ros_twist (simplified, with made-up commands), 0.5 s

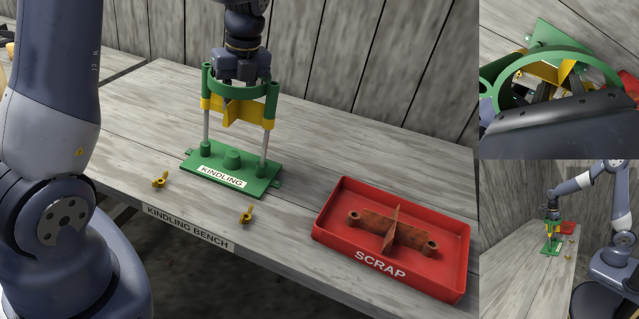R 484 107 952, 1 0 -100, 93 -37 1, 37. Base. Camera 21 -398 1322, 56 58 -60, 76 -64 8

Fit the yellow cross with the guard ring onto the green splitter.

twist: {linear: {x: 0.001, y: 0.000, z: -0.046}, angular: {x: 0.00, y: 0.00, z: 0.00}}
gripper: {position: 0.000}
cmd_vel: {linear: {x: 0.000, y: 0.000}, angular: {z: 0.000}}
